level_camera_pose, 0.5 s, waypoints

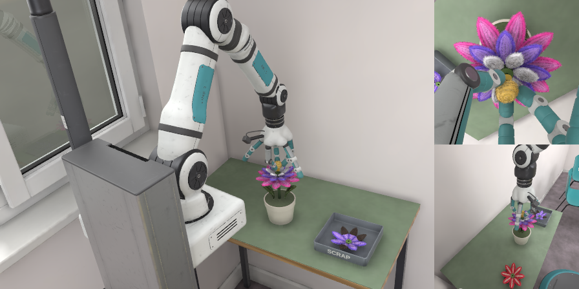R 106 792 1273, 0 100 0, 62 0 78, 20, tips 0 -16 146, 107 -35 134, 10 16 146, -12 16 147, -105 -34 136. Base. Camera 1017, -6 48 88, 99 12 0
R526698568500600500562500578020t500500500i500500500m500500500r500500500l500500500 B500500500

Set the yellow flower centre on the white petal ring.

R526699568500600500562500578017t500502499i498500501m500498499r501499499l499500499
